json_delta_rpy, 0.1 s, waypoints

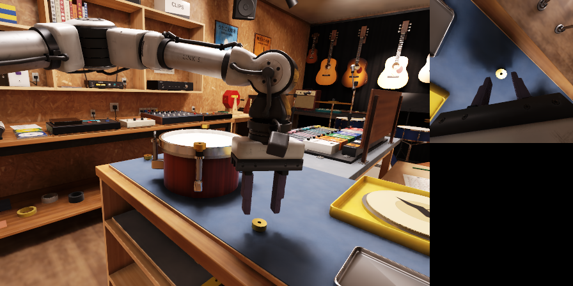R 722 -237 62, 0 0 -100, -80 60 0, 43. Base. Camera 394 -431 263, 70 67 -24, 70 -71 5

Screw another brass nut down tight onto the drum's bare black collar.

{"arm": {"position": {"x": 0.4, "y": 0.7, "z": 0.5}, "rotation": {"roll": -0.1, "pitch": 0.0, "yaw": 0.1}}, "base": {"forward": -0.1, "left": -0.1, "turn_left": 0.0}}
